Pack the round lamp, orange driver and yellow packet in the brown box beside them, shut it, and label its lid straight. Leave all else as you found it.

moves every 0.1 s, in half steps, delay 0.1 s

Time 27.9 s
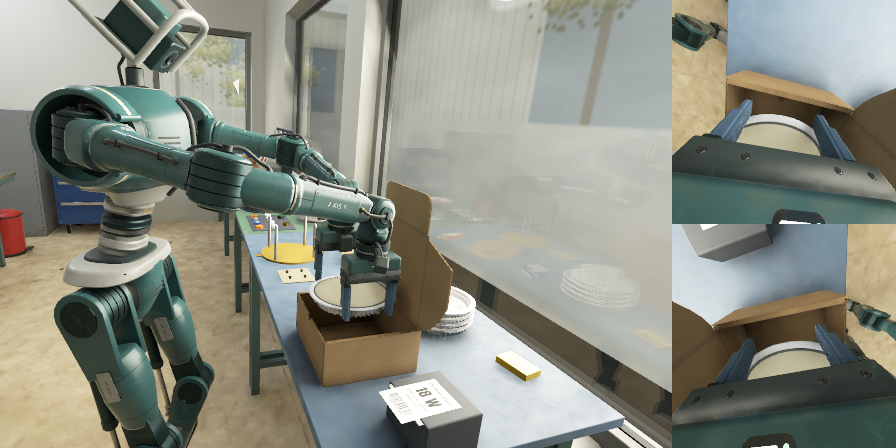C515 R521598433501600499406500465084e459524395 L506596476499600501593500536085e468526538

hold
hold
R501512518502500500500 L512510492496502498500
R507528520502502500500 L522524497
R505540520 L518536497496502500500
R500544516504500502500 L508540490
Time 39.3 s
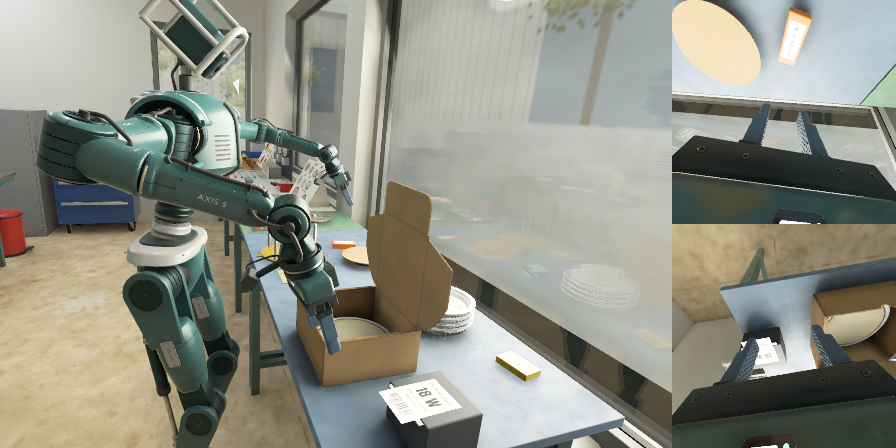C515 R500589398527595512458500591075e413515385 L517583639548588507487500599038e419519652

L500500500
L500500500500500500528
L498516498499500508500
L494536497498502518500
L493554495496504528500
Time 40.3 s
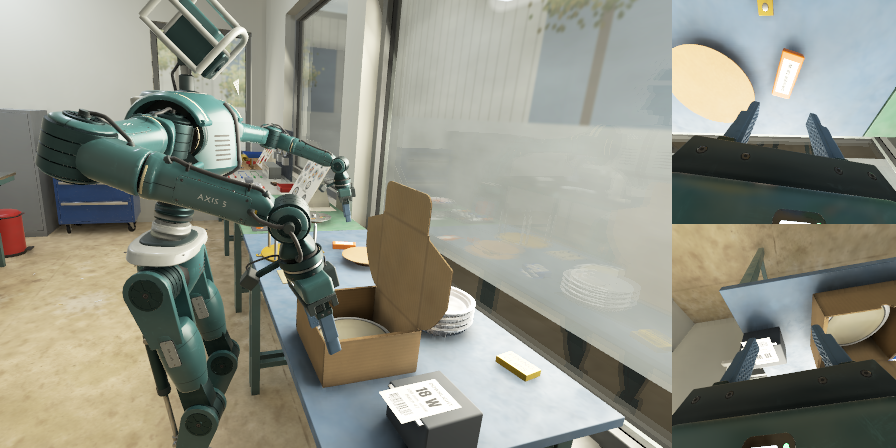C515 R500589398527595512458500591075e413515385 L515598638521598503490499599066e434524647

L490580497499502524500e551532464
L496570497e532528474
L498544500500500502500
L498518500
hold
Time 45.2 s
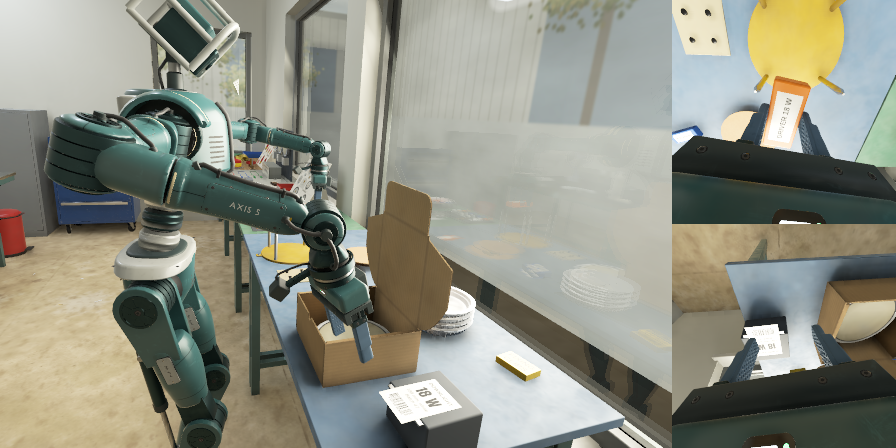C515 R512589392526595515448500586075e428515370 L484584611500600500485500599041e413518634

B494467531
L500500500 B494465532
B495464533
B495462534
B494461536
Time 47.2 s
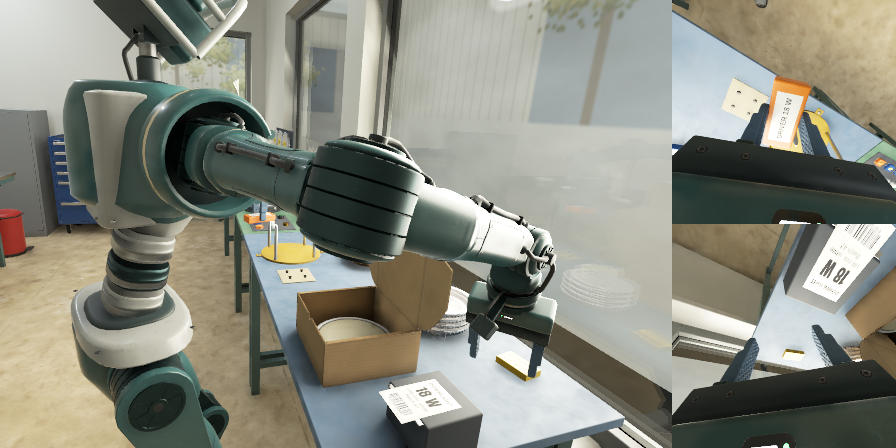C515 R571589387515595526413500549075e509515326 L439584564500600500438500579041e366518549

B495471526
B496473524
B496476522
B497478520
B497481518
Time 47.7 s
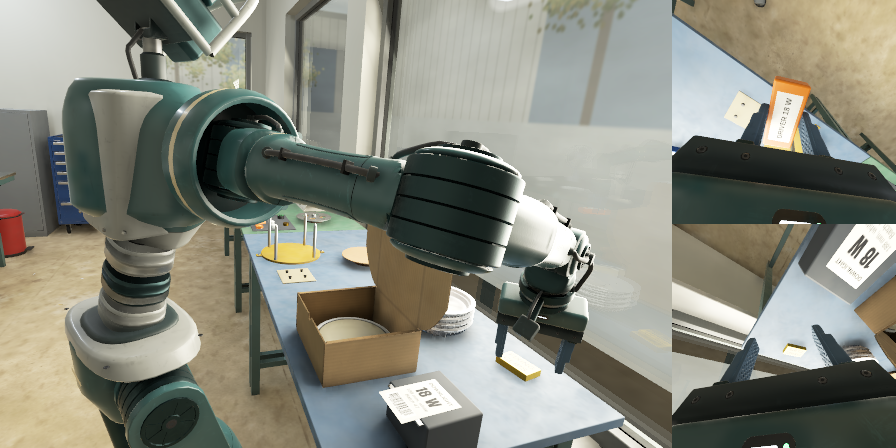C515 R582589389512595527409500541075e525515322 L434584553500600500431500573041e363518531

B497483516
B497486513
B498488510
B499491507
B499495505
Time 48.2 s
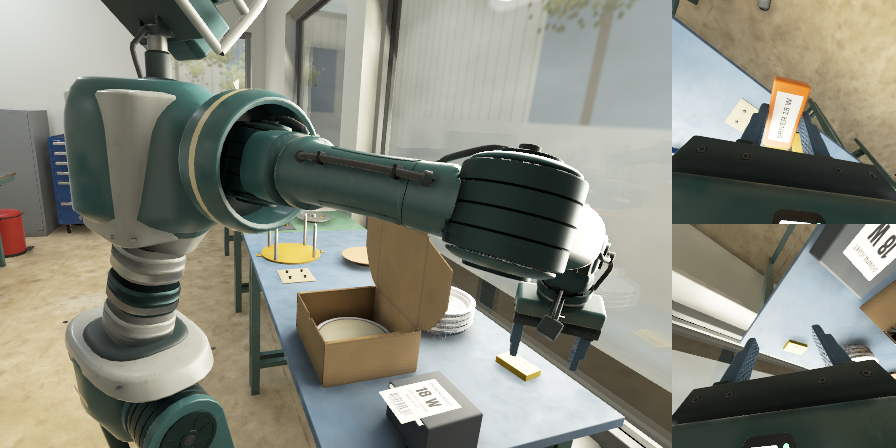C515 R588589391511595528407500536075e535515321 L431584546500600500427500569041e361518521

hold
hold
hold
hold
hold
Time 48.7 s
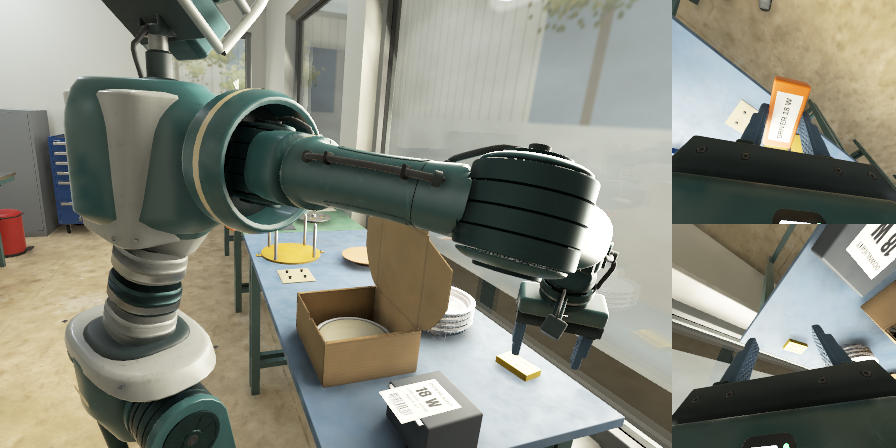C515 R589589391511595528406500535075e537515321 L431584545500600500427500568041e361518519

hold
R507510525500510500529
R515522552500520500500
R523532576500528500500
R527536585500532500500
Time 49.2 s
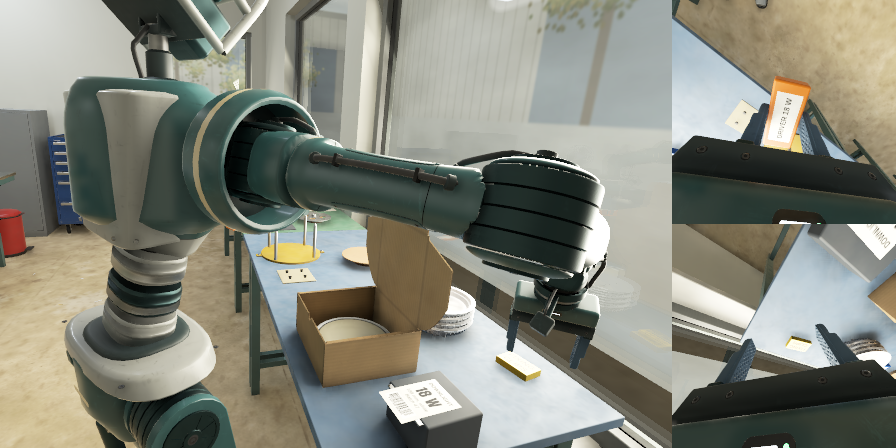C515 R591592398513595527410500544089e540516325 L431584545500600500427500568041e361518519

R527538590500534500500
R526538589500534500500
R526538589500534500500
R526538589500536500500
R527538590500536500500e527524603
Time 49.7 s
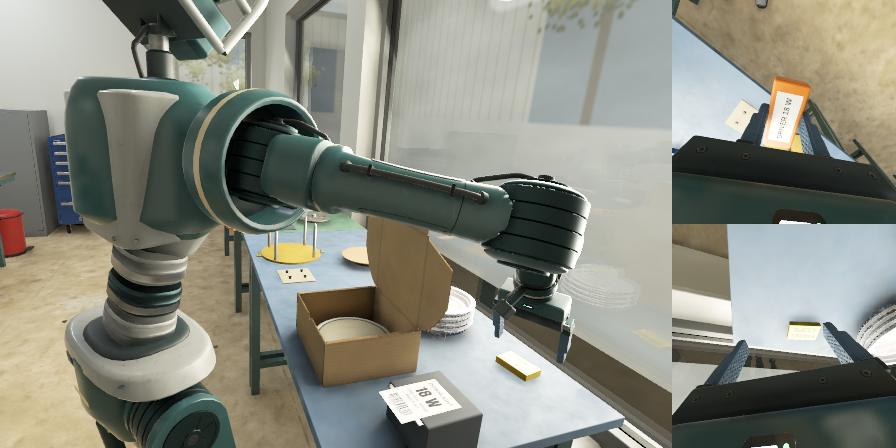C515 R598603422520596521428500569104e552523346 L431584545500600500427500568041e361518519

R527538588502534499500
R528544582502532499500
R524556570500526500500
R520560545500516500500
R513556520
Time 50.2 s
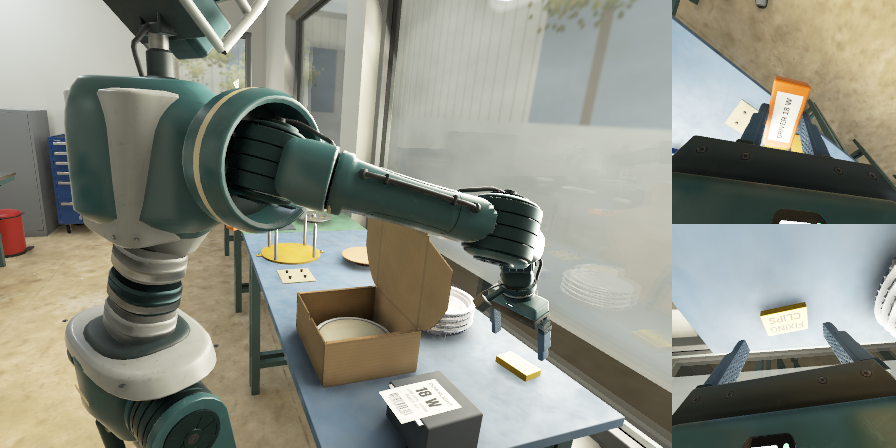C515 R605615443525596515450500586104e556531374 L431584545500600500427500568041e361518519

R507534502
hold
hold
R500500500
R503504500500500500490
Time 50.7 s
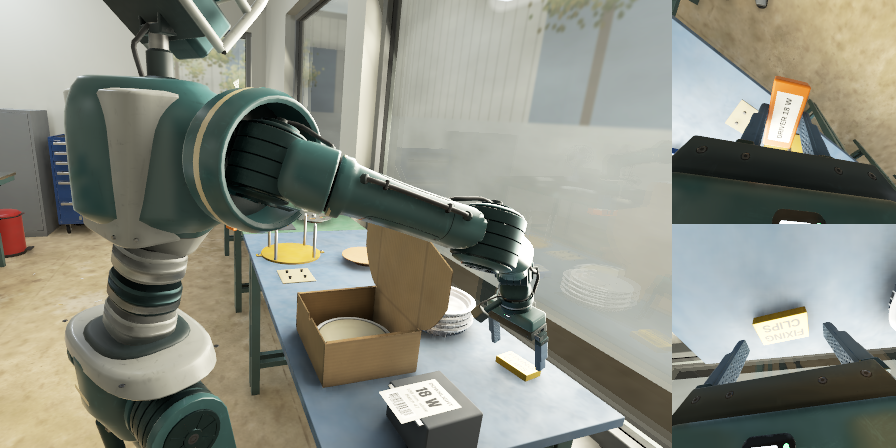C515 R606621444526596514451500587104e554536380 L431584545500600500427500568041e361518519

R506518501
R508532501
R511540501
R511536504
R505522504
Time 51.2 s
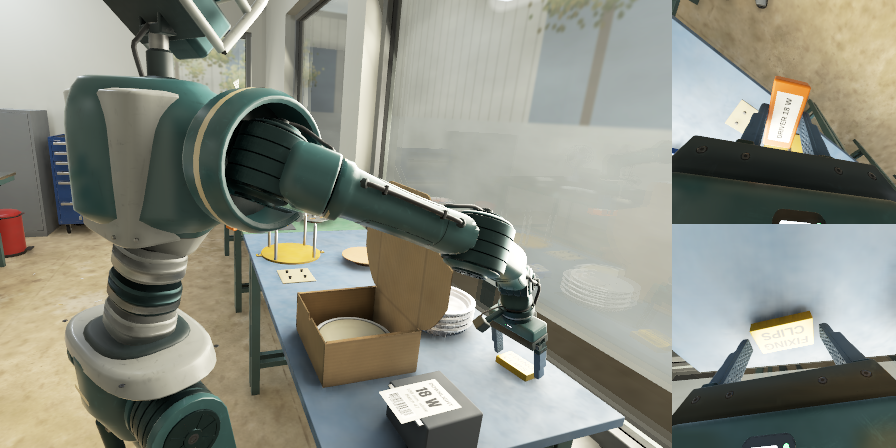C515 R608628444525596514451500587094e553540384 L431584545500600500427500568041e361518519

R501508502
hold
R502498499500498500482
hold
hold
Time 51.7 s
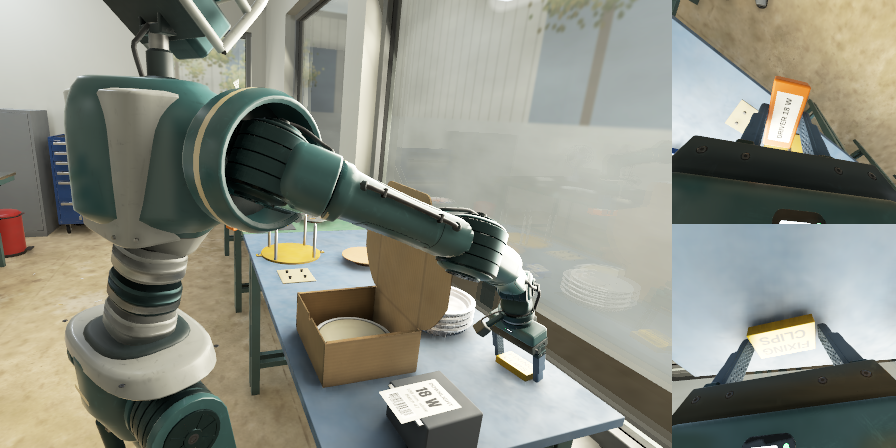C515 R608630445525596515450500587085e552542386 L431584545500600500427500568041e361518519

hold
hold
hold
R497476500
R496448498e517462469
R494422495e521448459
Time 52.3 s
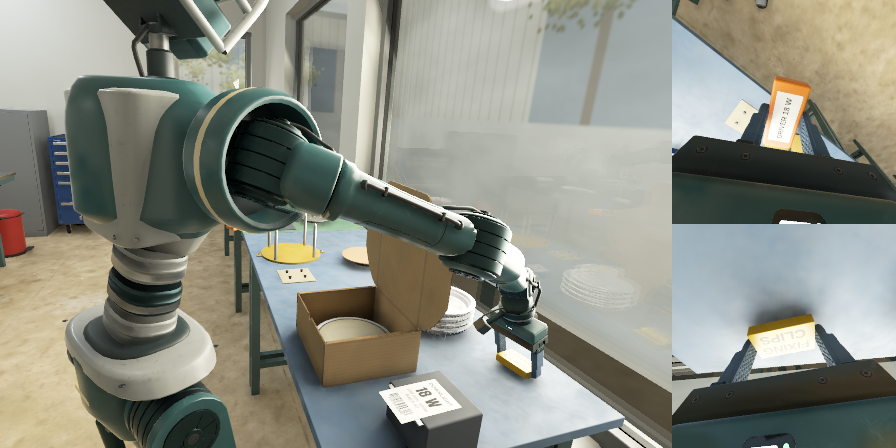C515 R608626445526596515450500587079e552541385 L431584545500600500427500568041e361518519

R491412495e518448458
R493406498500500500500
R497410500
R500422500
R500440500
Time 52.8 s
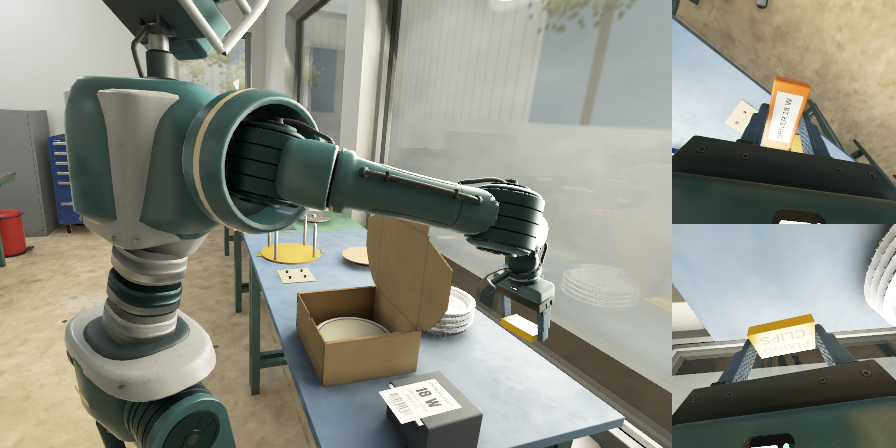C515 R607603444526595515450500587079e556528375 L431584545500600500427500568041e361518519

R500468500
R500490500
R500500500
hold
B500500499
B498503492
B494508480
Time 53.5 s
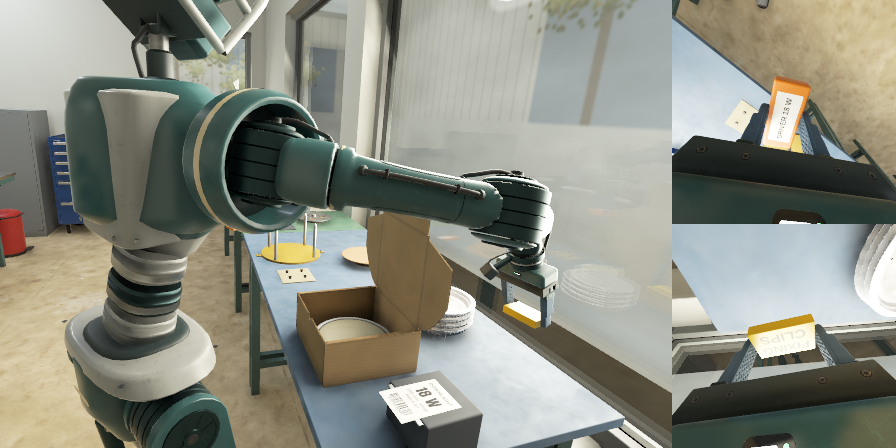C515 R607597444526595515450500587079e557525373 L431584545500600500427500568041e361518519

B490514464
B487519451
B484523440
B482526432
B481528426
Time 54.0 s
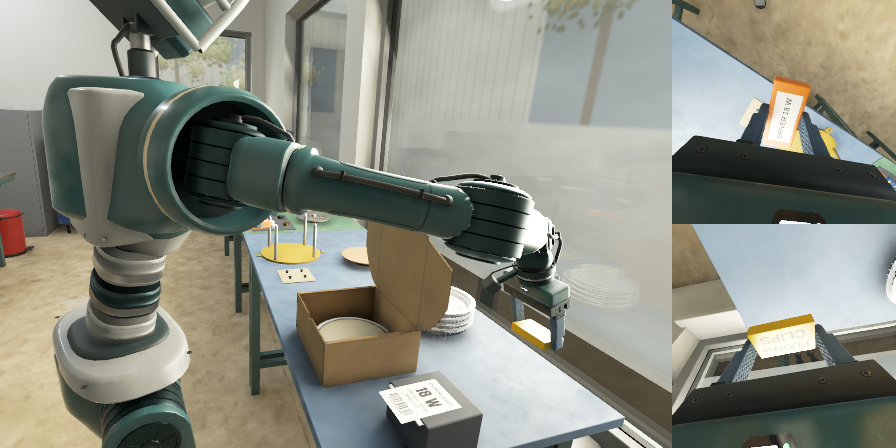C515 R602598420528595511463500593079e542525356 L442584545500600500437500578041e369518529

B480528425
B481527427
B482526432
B485523440
B487518451
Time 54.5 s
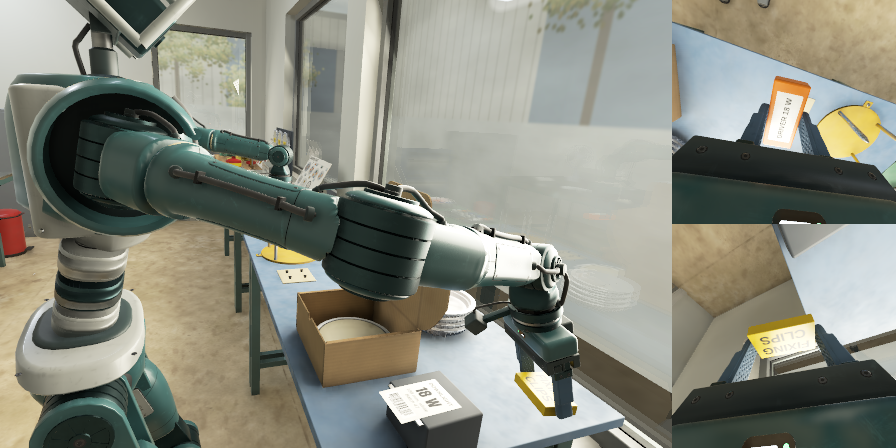C515 R585597379530595504486500599079e508525330 L460584540500600500458500591041e387518543

B491513465
B494507479
hold
hold
hold
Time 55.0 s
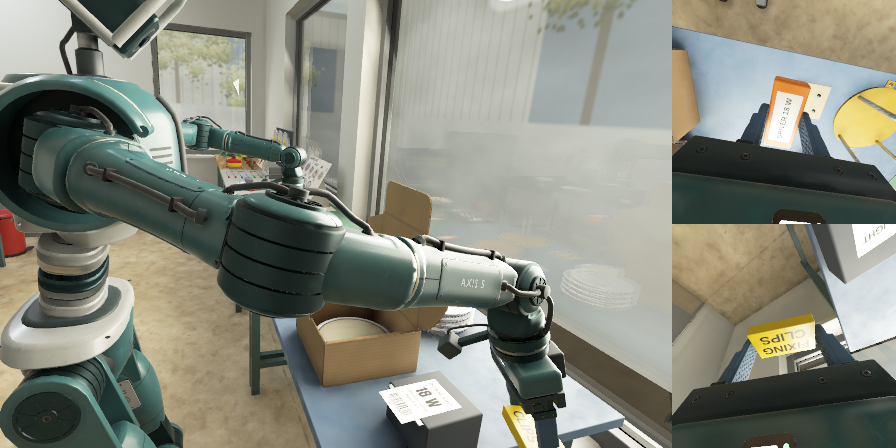C515 R571597359530595500500500600079e492525322 L469584535500600500471500596041e396518547

hold
hold
L516504472
L534510443
L550512421
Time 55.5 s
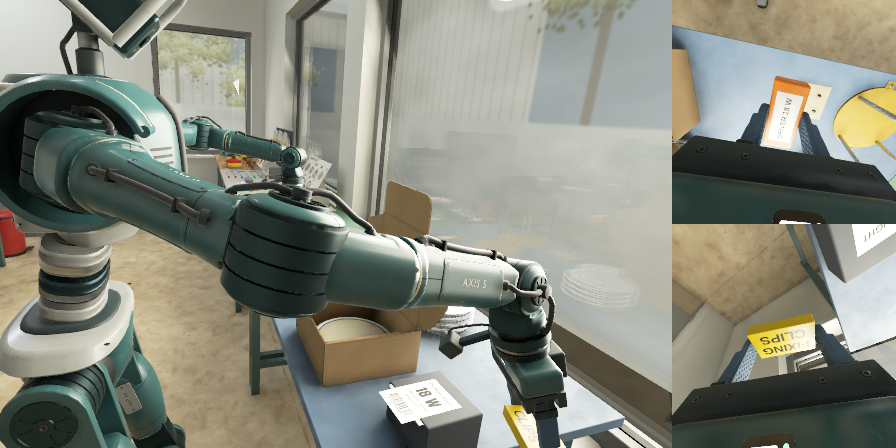C515 R572597359530595500500500600079e493525323 L470584535500600500470500595041e398518547

L556514413500498500500
L556516406
L557516404501498498500e584508470
L559514405501498498500e587506462
L559514405e588510454
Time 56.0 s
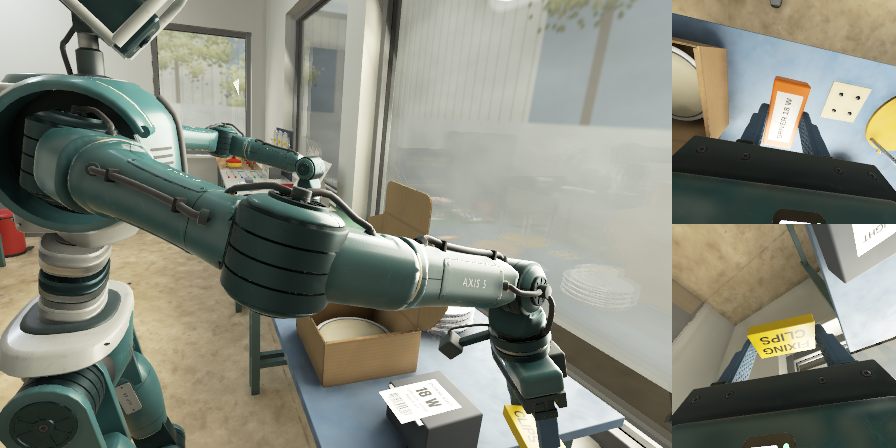C515 R571597359530595500500500600079e493525323 L483588512500600500470500595041e418522542

L557516404500498500500
L557516404
L559516405
L559516405
L558516407501498498500e567508426
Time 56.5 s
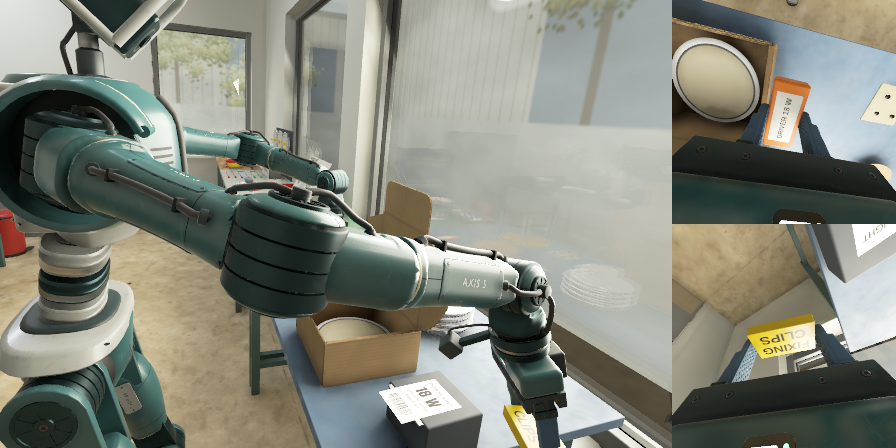C515 R571597359530595500500500600079e493525323 L500593485500600500468500595041e440526527

L554522410
L542548431
L525580456498498499500
L511594483
L503588497
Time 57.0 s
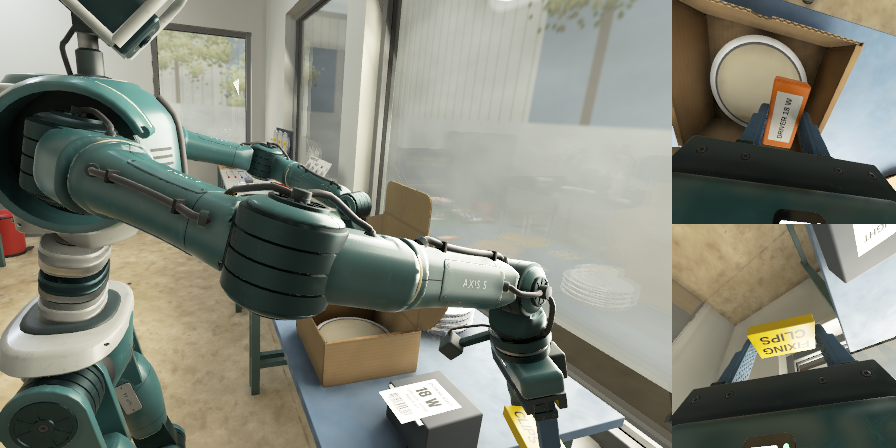C515 R572598359530595500500500600079e493525323 L512604465500600500467500594041e454532508

L499566502
L497540501
L499518502
hold
hold
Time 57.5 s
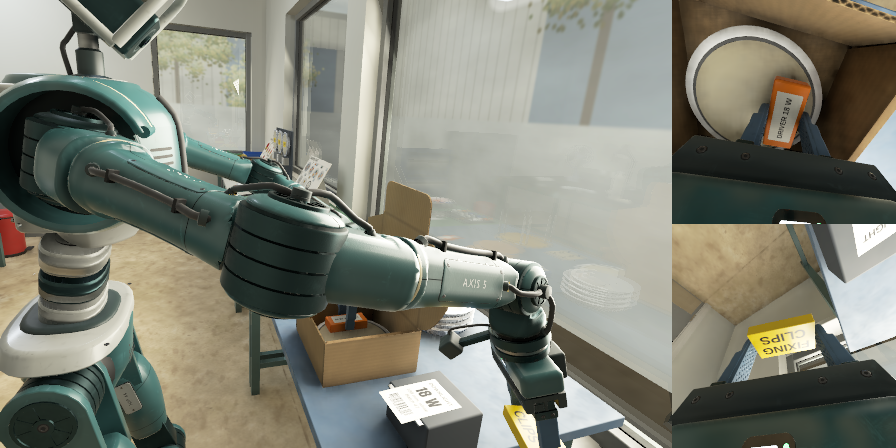C515 R572597359530595500500500600079e493525323 L513619464500600500466500594041e453541504

hold
R485500515500488500500 L498500499500500500516
R469500533500476500500
R456500544500468500500
R451500551500464500500 L499494502
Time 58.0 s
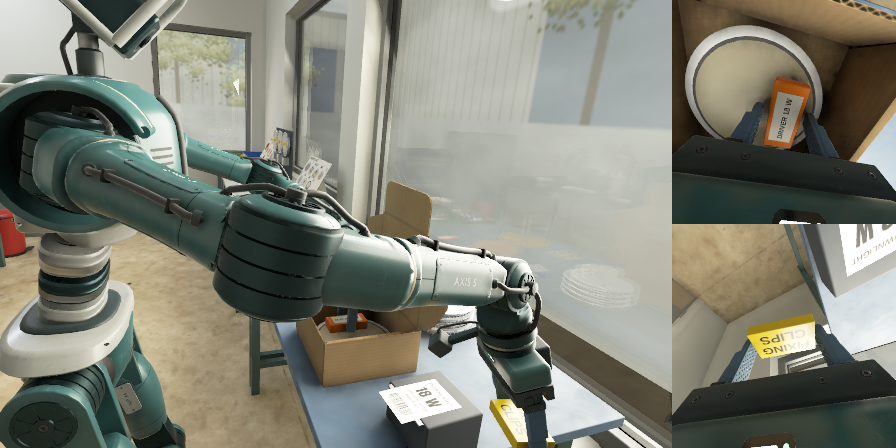C515 R567597364530595503489500599079e492525321 L513619464500600500466500594058e453541504

R447502554500462500500 L500468500e505476509
R447502554500460500500 L502434501500502500500
R447502554500460500500 L500406504501504498500
R447500554499460502500 L500398511497508497483
R447500554499462502500e500496500 L497418523495518491500
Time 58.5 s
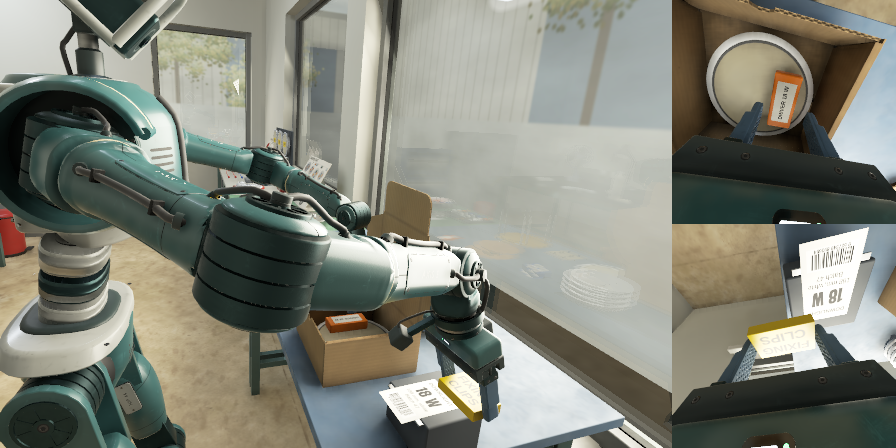C515 R553598378527595513455500589079e489525318 L512604465501600500468500595057e454534508

R447500554500462500500e502492501 L497444533493528486500
R445500555500460500500 L497462540492534484500
R446500553500460500500 L497470540490534483500
R449500555500462500500 L495472539490534483500
R453502556500462500500 L495472539490534483500e454486548
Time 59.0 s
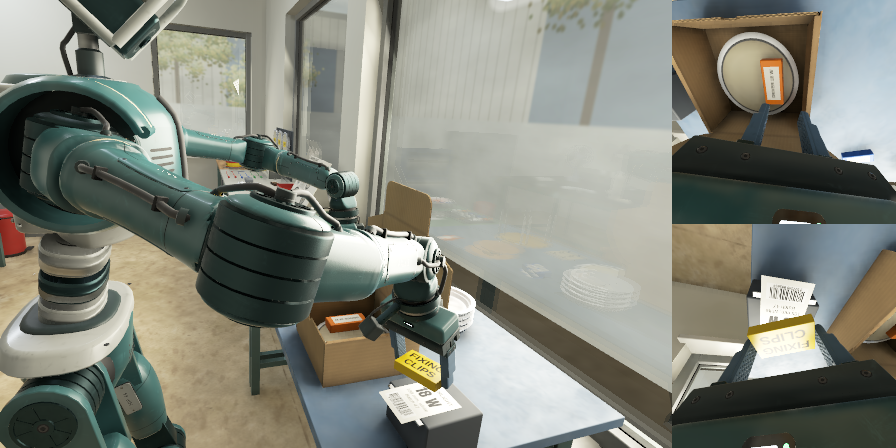C515 R539598392521595521426501567079e490525318 L512590474514599491495510599040e445527522

R458502560500462500500 L495472539492534484500
R463502563499460502500 L495470537492534482500
R471500566499460502500 L494472536490534483500
R476500568500462500500 L493472538490534483500
R477500571500462500500 L493470538490534483500
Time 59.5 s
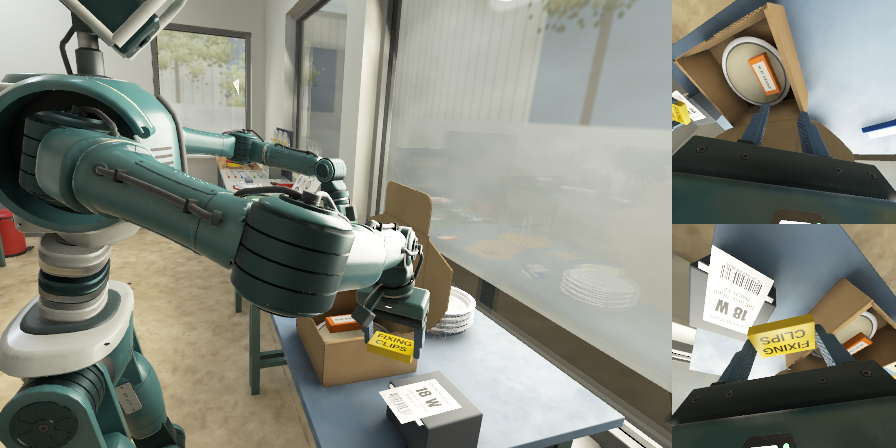C515 R529598408511596527407500537079e494526325 L510583484525594477528516595040e433525533

R479500571500462500500e525500556 L494470536491534481500
R479500571500462500500 L493470538492534484500
R479500571501462498500 L493470538492534484500
R479500571500460500500 L493470538491534481500
R480500570500460500500 L492470536491534481500
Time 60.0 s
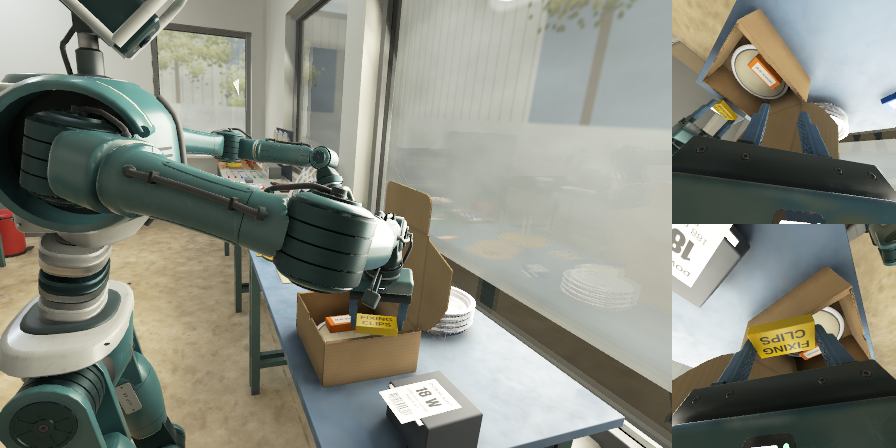C515 R524598427501596529400500502079e500528340 L508574494530587461558516580040e422525539

R478502569500462500500 L493470538490534483500
R479510567500464500500 L493468538492534484500
R483538556500470500500 L491470537492534482500
R488570540500478500500e495536554 L489470537491534481500
R494590519501488498500e491540537 L489468537491534481500
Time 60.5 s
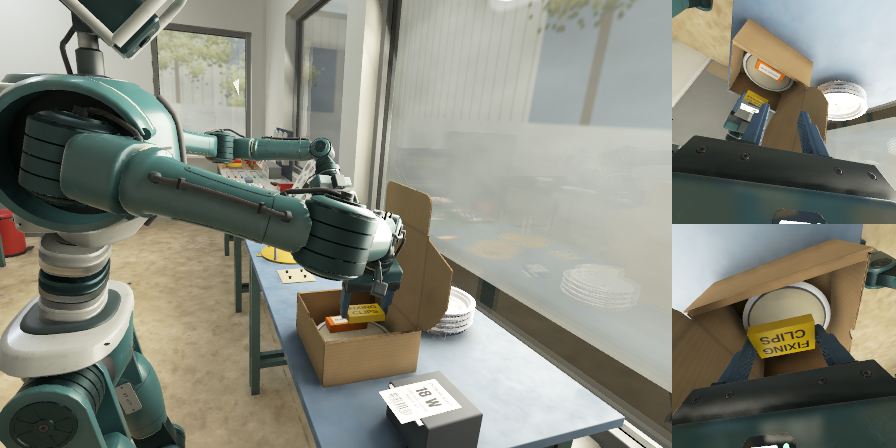C515 R519604444491596528404500470079e502532357 L506566504529578445582509557040e416527542

R500588506 L491468537492534484500
R501568498 L491474531493530486500
R501542498 L495480524495524487500
R501518498500500500500 L497490514497514492500
L498496506
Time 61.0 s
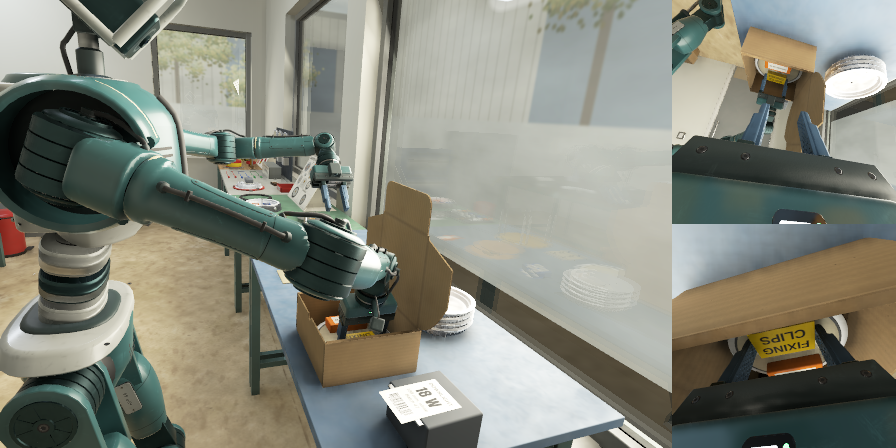C515 R518621445491596528406500467079e499541364 L504559512524571434594500534040e416527542

hold
hold
R500502500500500500518 L521504502500498500495
L545506506e544496482
L567508506e569492468
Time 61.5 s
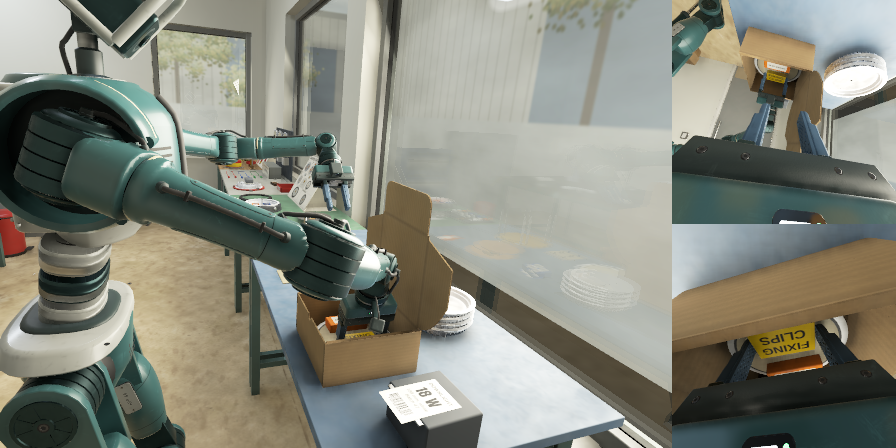C515 R518621445490596528406500467087e499542364 L506560513524571433594500533036e418527541

R501494498 L575508507
R501468498 L565510505
R500436500 L550506505
R500410500e515450480 L527504503
R499398491502500501460e515444474
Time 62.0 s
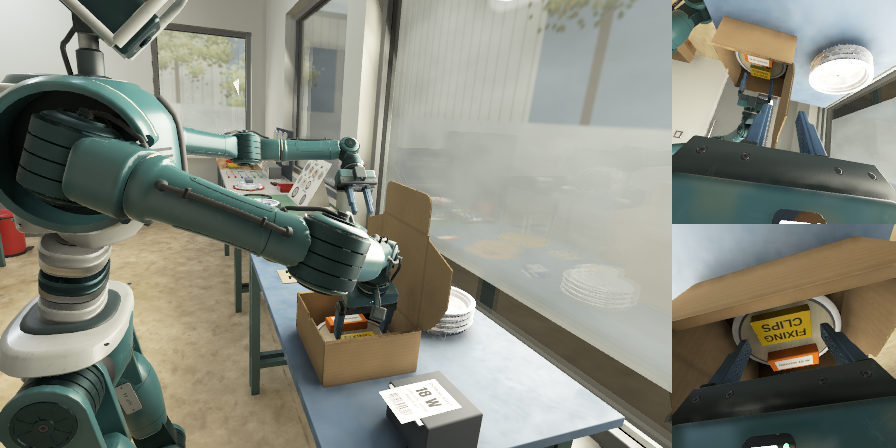C515 R518615445491596528406500467097e500539362 L521562515523570433594500533035e436526531

R503404467504500502460
R505416441507500503460 L499500502
R508426423511500505460
R510428418511498505460
R519430421511498505466
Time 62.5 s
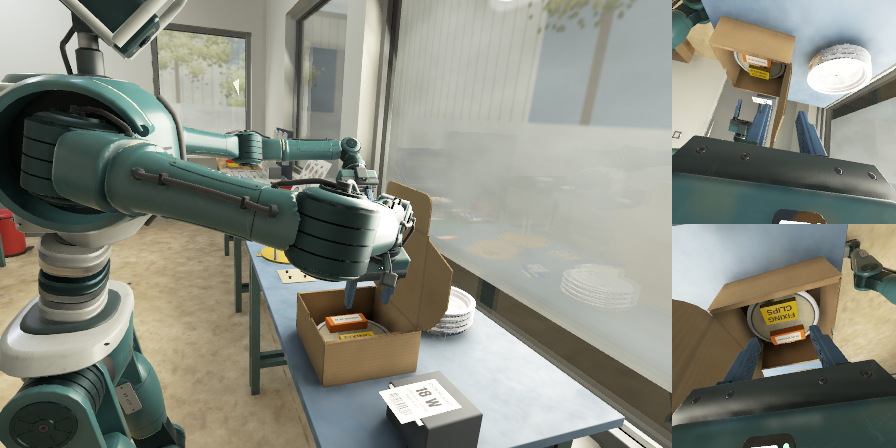C515 R520589432489593534405501467065e501527346 L522562515524571433594500533035e437525529

R533432429511500505500
R555436440511500505500e487474458
R573440450511498505500
R581442456511498505500
R581444460511500505500
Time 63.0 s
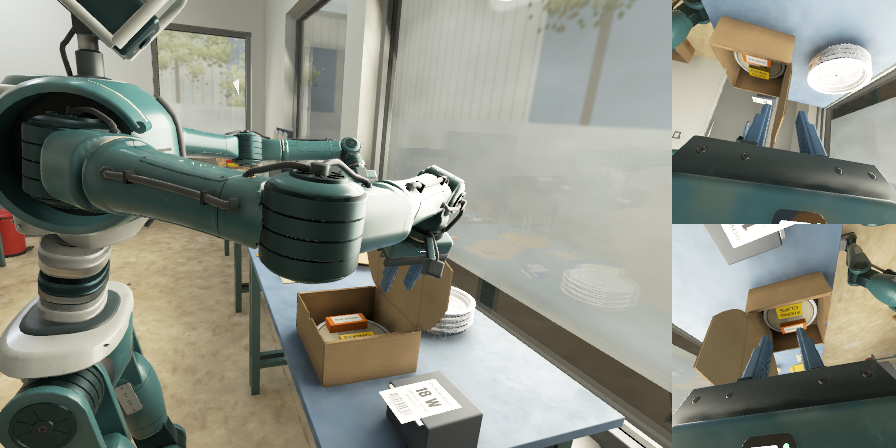C515 R533572416485589543406501466036e497521331 L522562515524571433594500533035e437526530

R586450471511500505500
R589460485509500504500
R579484509
R559506524
R534512523
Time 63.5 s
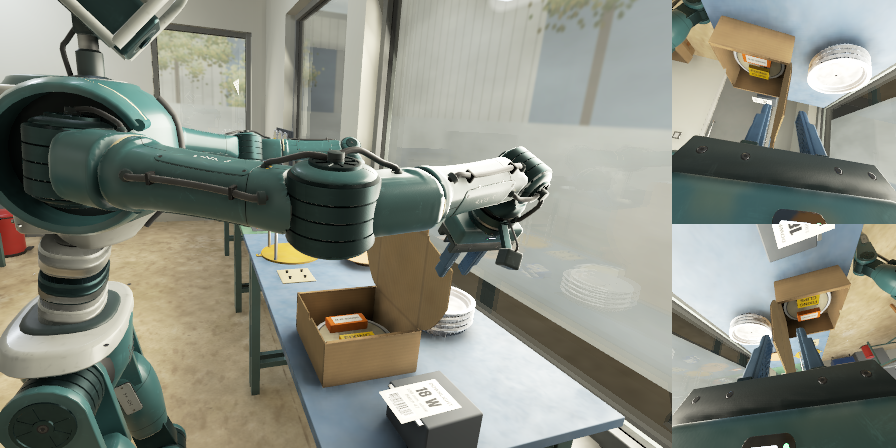C515 R554562412482585550406500466036e501519341 L522562515524571433594500534035e437526530

hold
hold
hold
R497522514 L510518487
R493542527500502500500e501512509 L518538473
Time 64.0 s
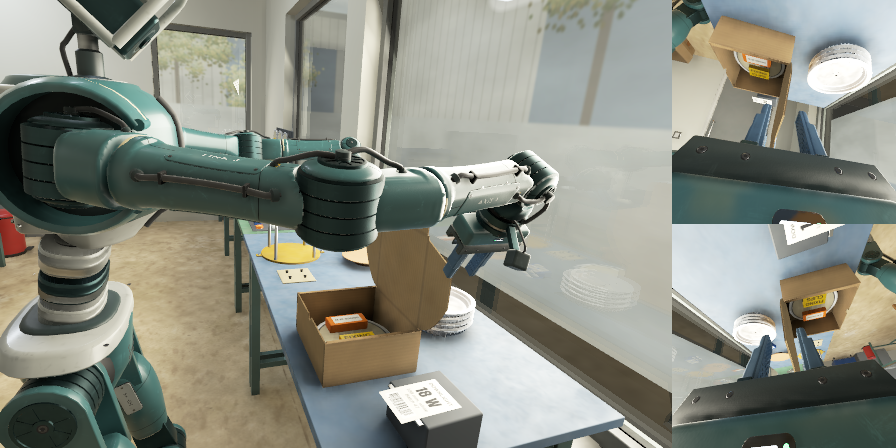C515 R557564414482585550406500466036e503520347 L522562515524571433594500534035e437526530

R490556535 L520548461
R489554532500500500478 L518546457500500500478
R488552530 L512542460
R492542525 L511534468
R496526516 L508520482
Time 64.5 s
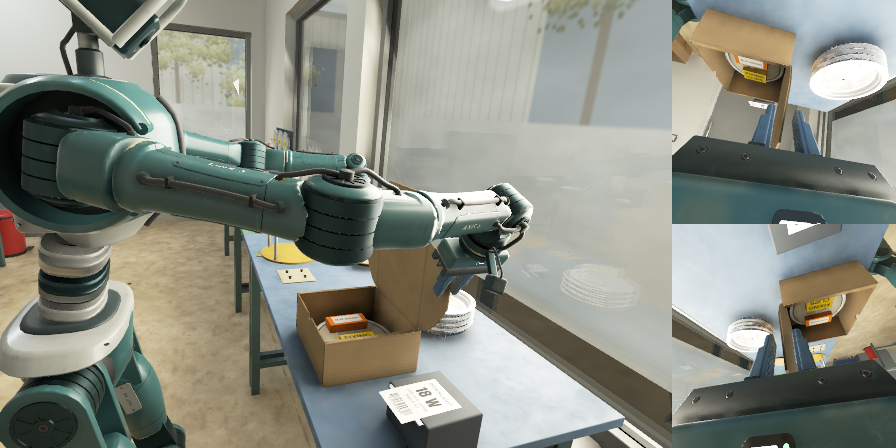C515 R554577422482585550406500467020e503525351 L527574505523571433594500533021e440531526

L503508493
hold
R501498498500500500487 L500500500500500500486
R501500498
hold
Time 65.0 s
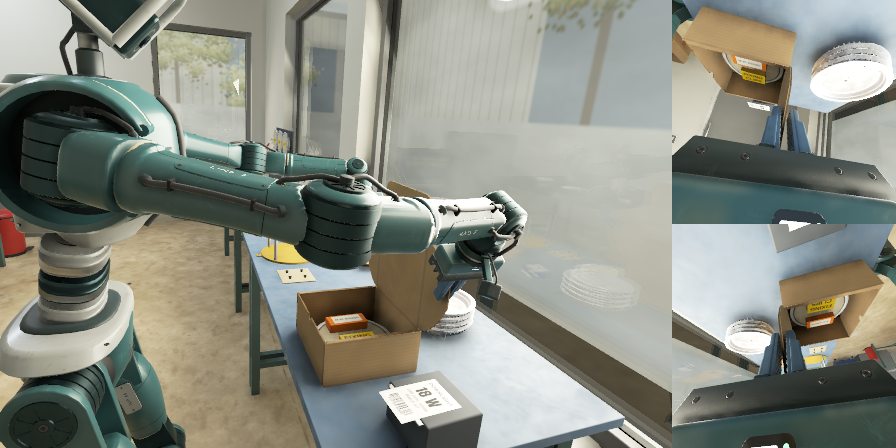C515 R554579423482585550406500467004e503527352 L527575503523571433594500533006e441532524

hold
hold
hold
R496500500501512498500 L494500498500488500500
R488500497501524498500 L489500495502478501500e451502540
R482500497501532498500 L483500493502470501500e437500548
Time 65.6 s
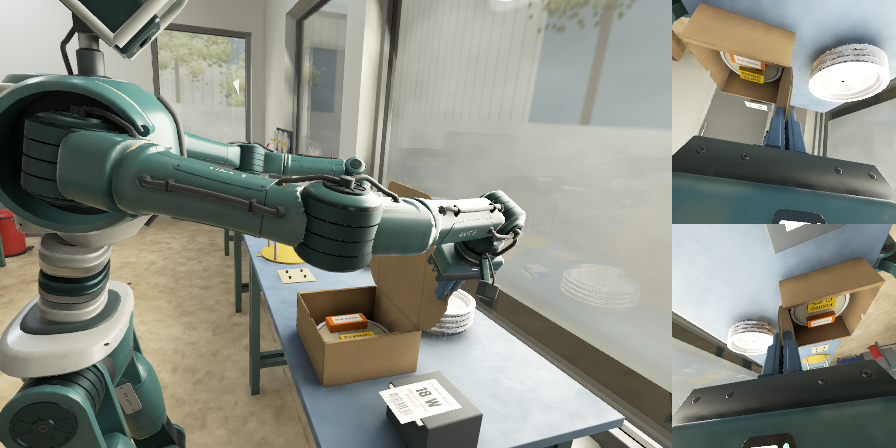C515 R553579423485585550404500472003e502527351 L527575503528571435592500539002e439533526

R480500496501534498500 L482500491501464503500
R479500498500536500500 L481502488501462503500
R478500500500538500500 L481502488501462503500
R478500502500538500500e488484460 L484502487501462503500
R480500502500538500500 L484502487501462503500
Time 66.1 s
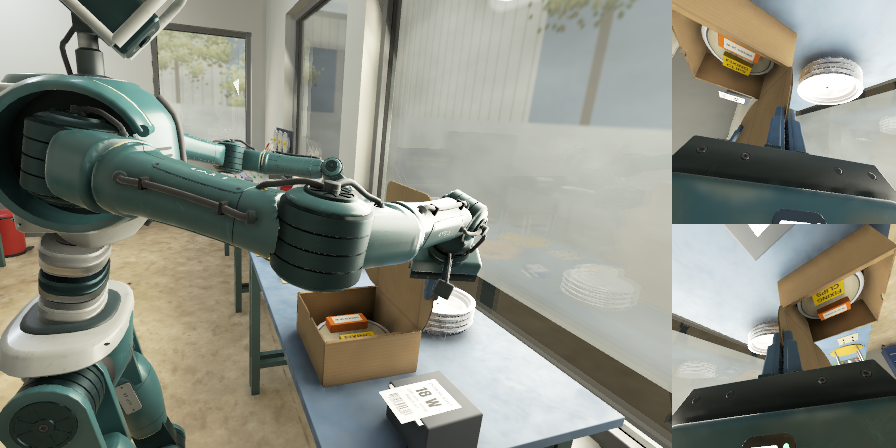C515 R548579422502585553400500504003e499526337 L522575500547570447575499566002e423533537

R479500504500538500500 L486502486501462503500
R480500507500538500500 L487502484501462503500
R479500509500538500500 L487502484500462504500e490476509
R479500509500538500500 L490502483500462504500
R480500511500538500500 L492504482500462504500
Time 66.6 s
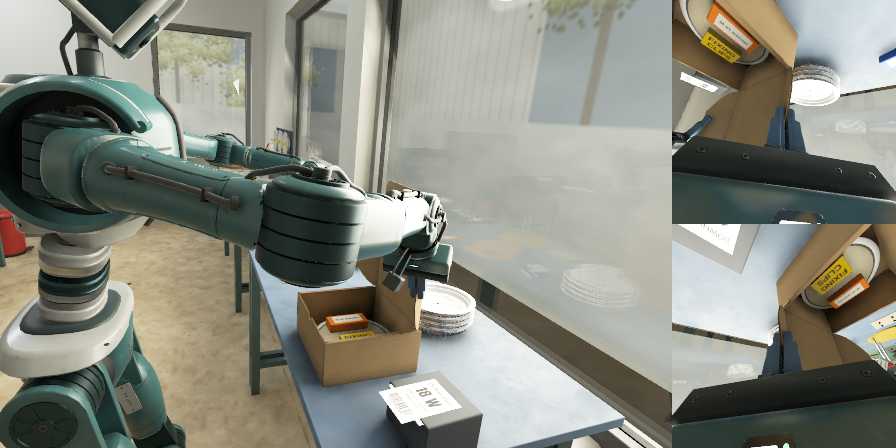C515 R542580423519585549406501535003e497522331 L519575496562570464551499586002e415529542

R482500512502536501500 L492504482500462504500
R481500514501536503500 L493502480500462504500
R483500515499536502500 L495502481500462504500
R482500517500538500500e511496526 L498502480501464503500
R482502517500536500500 L498504480501464503500
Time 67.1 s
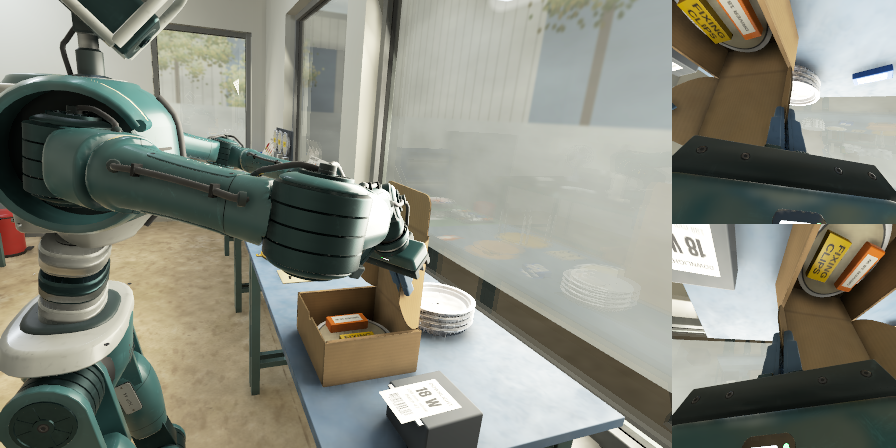C515 R537579427536585539426501567003e498522333 L517575491571570489515500599002e417530541

R482504517503536499500 L496504479501464498500
R481506516504536495500 L494506478502464494500
R478508517506534492500 L493508475501464492500
R478510517506534490500 L493510475502466490500
R477514514507532488500 L490512476503468486500
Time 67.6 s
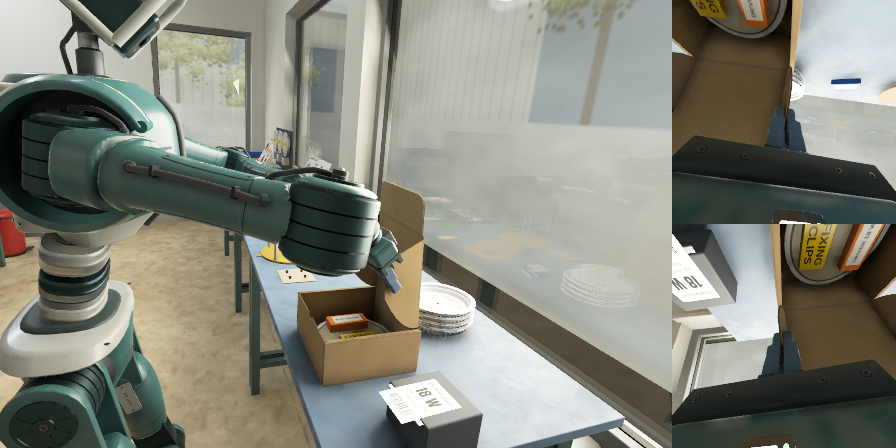C515 R532580431552581527453501588003e501524341 L515576485574565515481499598002e425537535

R476516512511530485500 L488514478503470482500e530534465
R475522509512524481500 L485520479505476478500
R474526505513518475500e497536523 L482524480506482474500
R472532499514512471500e493540517 L476528484509488469500
R474536496513504469500e489544511 L476532486511494468500
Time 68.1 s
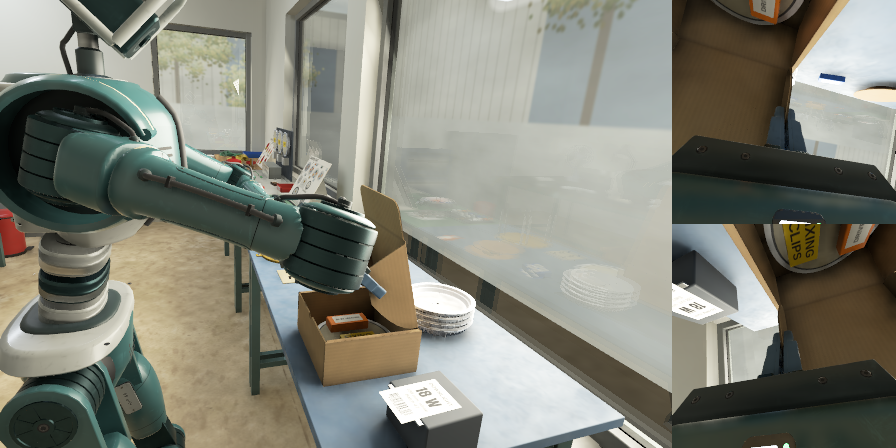C515 R526585433573566520475498597003e501532349 L511581480581547535459503591002e431548526

R475538492511498468500 L476534490513502469500
R479540489507494466500 L476536495517506470500
R482542491507492466500 L478538495517508470500
R484542491505492467500 L480538496519508471500
R488538493505494472500e487534510 L484532496516506476500e493522486
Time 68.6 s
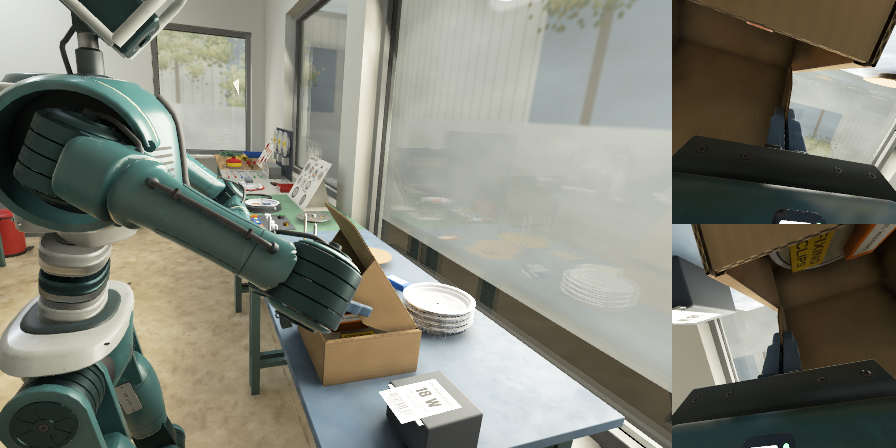C515 R520594430589537528471497596003e497544350 L505590478592515537462504593002e425558523

R490532494502496479500 L489526495512504481500
R493520495500496489500 L494514498508504490500
R496512498499498497500
L503500499
hold
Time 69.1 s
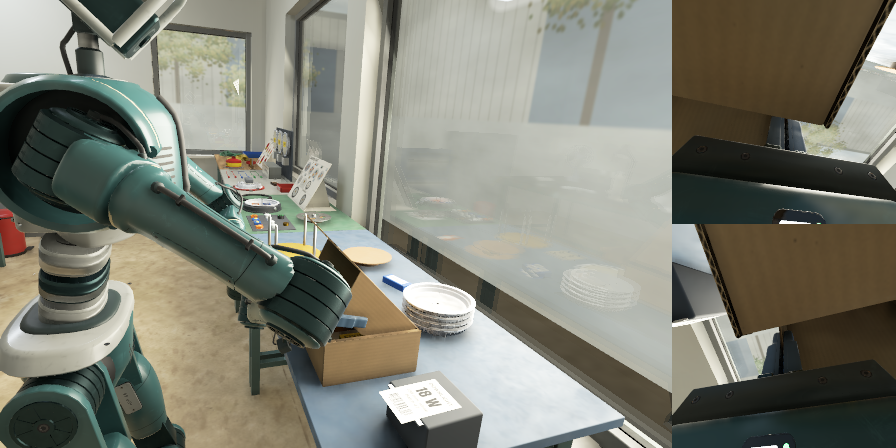C515 R519598429592523531469498595003e495550351 L502594478594501535465501594002e423562521

R498508499497498501523
hold
R496506498
hold
hold
